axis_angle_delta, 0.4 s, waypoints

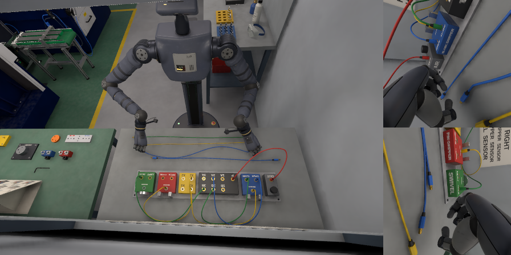R 488 -317 65, 28 -55 -79, 88 48 -2, 9, tips 18 30 106, 17 65 108, 7 43 74, -10 41 66, -22 39 60. L 482 408 56, -7 56 -83, -99 -10 2, 9, tips 17 -30 106, 18 -64 108, 7 -44 74, -10 -40 66, -21 -39 60. Base. Camera 891 113 1053, -49 -8 -87, -4 100 -8

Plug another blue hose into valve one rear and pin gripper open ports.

right position: -0.4 -0.2 -0.8; rotation: -0.24 -0.06 -0.97 25.1; thumb: 0.0 0.0 0.0; index: 0.0 0.0 0.0; middle: 0.0 0.0 0.0; ring: 0.0 0.0 0.0; little: 0.0 0.0 0.0
left position: -0.1 0.7 -0.1; rotation: 0.99 0.03 0.16 9.3; gripper: 0.9; thumb: 0.0 0.0 0.0; index: 0.0 0.0 0.0; middle: 0.0 0.0 0.0; ring: 0.0 0.0 0.0; little: 0.0 0.0 -0.1
base: 0.0 0.0 0.0
